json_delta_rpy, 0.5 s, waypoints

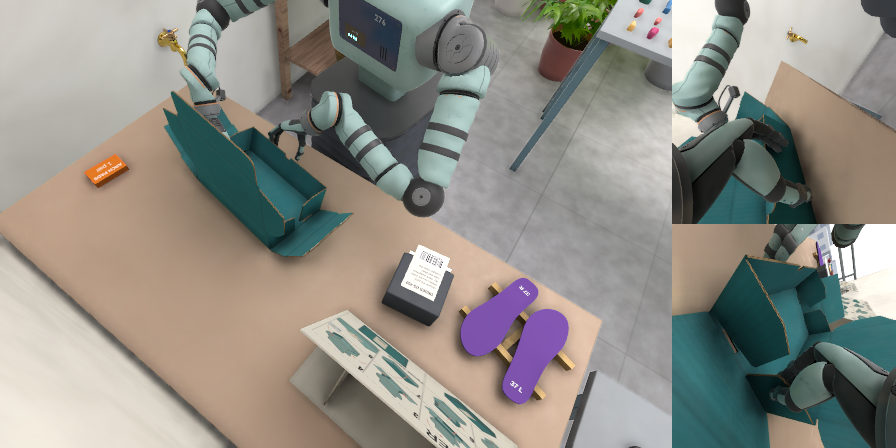R 494 -141 848, 42 -6 -90, -1 100 -7, 0, tips 12 31 104, 18 40 105, 6 41 103. L 341 -35 854, 37 1 -93, -25 96 -9, 58, tips 13 -4 104, 18 -75 106, 5 -74 105. Base. Camera 785 511 1645, -41 -32 -86, -69 72 6

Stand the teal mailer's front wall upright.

{"right": {"position": {"x": -3.3, "y": 1.0, "z": -16.1}, "rotation": {"roll": -0.1, "pitch": -19.4, "yaw": 1.1}, "thumb": {"thumb_x": 4.6, "thumb_y": 29.4, "thumb_z": -15.1}, "index": {"index_x": -1.9, "index_y": -19.4, "index_z": -10.6}, "middle": {"middle_x": -1.5, "middle_y": -7.4, "middle_z": -3.8}}, "left": {"position": {"x": 18.2, "y": -0.1, "z": 5.7}, "rotation": {"roll": -0.6, "pitch": 2.7, "yaw": 0.1}, "grip": 0.72, "thumb": {"thumb_x": 0.1, "thumb_y": 0.4, "thumb_z": 0.0}, "index": {"index_x": 0.0, "index_y": -0.1, "index_z": 0.0}, "middle": {"middle_x": -2.4, "middle_y": -0.7, "middle_z": 0.8}}, "base": {"forward": 0.0, "left": 0.1, "turn_left": 0.0}}
